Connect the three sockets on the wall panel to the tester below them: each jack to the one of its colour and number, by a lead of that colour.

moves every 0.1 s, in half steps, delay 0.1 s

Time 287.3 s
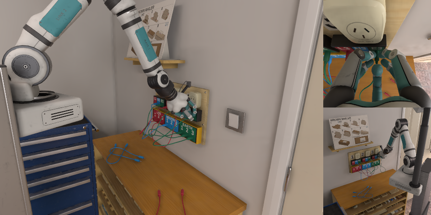C515 R533571478559571538483557419022t500482647i517495647m510514647r512483593l484495647e445441433

hold
R496494496
R490490493
R483482487
R477478481
R470474472
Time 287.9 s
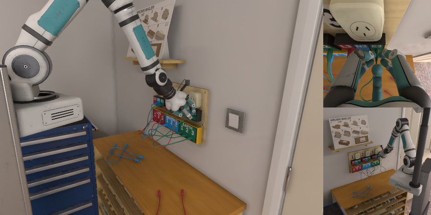C515 R530569477559571538483557420021t500482647i517495647m510514647r512483593l484495647e443439432

R468472464
R470476462
R476484463
R480490465500498500500
R482498463498494500500
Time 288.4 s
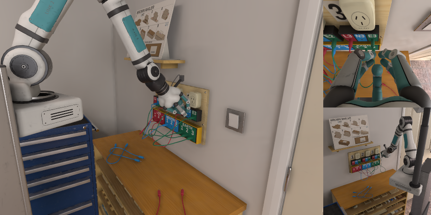C515 R523563467559571538483557419021t500482647i517495647m510514647r512483593l484495647e435433426

R477516455494488500500
R473536448492480501500
R471556446492472502500
R473572446492464502500
R472586444494460504500
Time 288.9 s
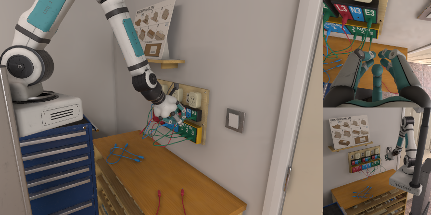C515 R516573455551574544498552414021t500482647i517495647m510513646r512483593l484495647e438434420

R472592442496458504500
R472594442502458504500
R470594440506456506500
R468594440510454503500
R468592442512454501500
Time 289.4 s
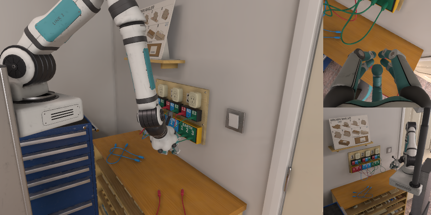C515 R508598439526575561531553421021t500482647i517495647m510513646r512483593l484495647e461451406

R471586446510456501500
R475580451510458499500
R480574461508464498500
R482570471506470498500
R487564481504478498500
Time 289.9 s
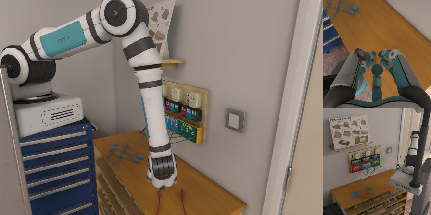C515 R501621426500568574557560444021t500482647i517495647m510513646r512483593l484495647e474478389

R491558489502486498500
R496548494
R498538498
R498524500498500500500
R498512500
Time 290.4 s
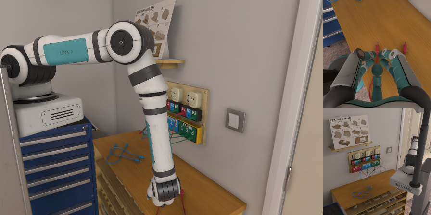C515 R499635424494566575563561451021t500482647i517495647m510513646r512483593l484495647e478494385

R498504500
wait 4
R498498502
hold
R498498502
hold
hold
R497504512
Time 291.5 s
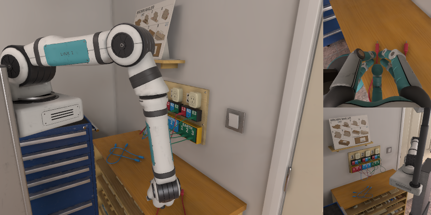C515 R499636424494567574563560451021t500482647i517495647m510513646r512483593l484495647e479496385

R498508524502500498500
R496514534504502500500
R494520536504502500500
R496524528
R499526514
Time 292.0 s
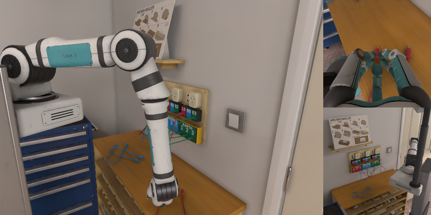C515 R499640431495565576563561452021t500482647i517495647m510513646r512483593l484495647e481501390

R498524504
R496518500
R498508500
Rm498502501l498502501
R496502502500500500500m497505502l496505502
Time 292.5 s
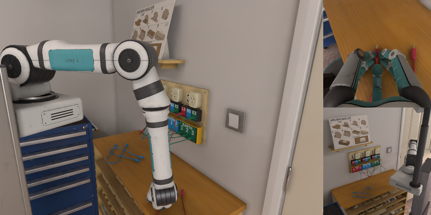C515 R499645432495565576563561452020t500482647i517495647m511511646r512483593l486493646e481505390

R496502502m495507503l494507502
Rm490496499l507509499
Rm485488489l516511489
Rm487489489l515509489
Rm491495493l507507493
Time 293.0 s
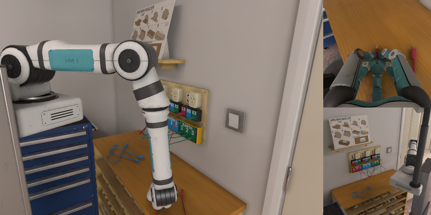C515 R499645432495565576562561452016t500482647i517495647m505507645r512483593l492497644e481505390

Rl506507495
Rm492496495l505507495
hold
hold
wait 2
R498496500
